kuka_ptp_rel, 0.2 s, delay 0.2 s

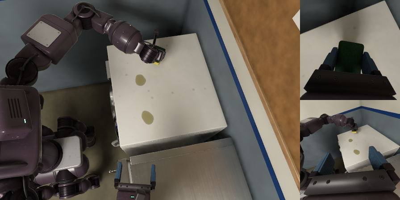R joints 51 49 17 126 -74 74 -14, 567 -202 1165, 24 94 -22, 97 -25 -2, 94. L joints 87 71 -67 97 47 -90 -77, 765 376 928, 38 52 -77, 81 -58 1, 63. Torso joints 143. Camera 593 -241 1843, 8 36 -93, 98 -19 2

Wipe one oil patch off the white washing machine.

L: PTP_REL {A1 -0.10, A2 0.23, A3 0.03, A4 0.74, A5 -0.06, A6 0.05, A7 0.02}
L: GRIP(45.0)
